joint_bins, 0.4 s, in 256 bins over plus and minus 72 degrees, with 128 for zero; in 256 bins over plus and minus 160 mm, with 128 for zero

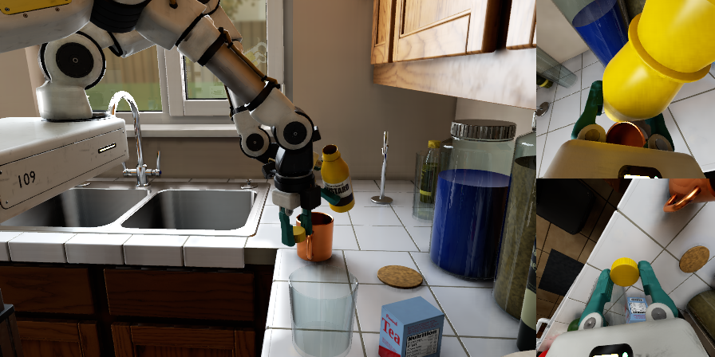R joints -49 65 -24 75 -142 -42 -130, 483 116 135, 5 11 -99, 63 77 11, 33. L joints 37 58 23 113 -21 -45 -52, 565 254 182, 89 -6 -46, -32 -79 -52, 55. Torso joints 931. Camera 493 -530 415, -9 96 -27, 100 9 -2

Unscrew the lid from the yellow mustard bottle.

128 159 121 97 132 119 139 0 128 128 128 128 128 128 128 164 127
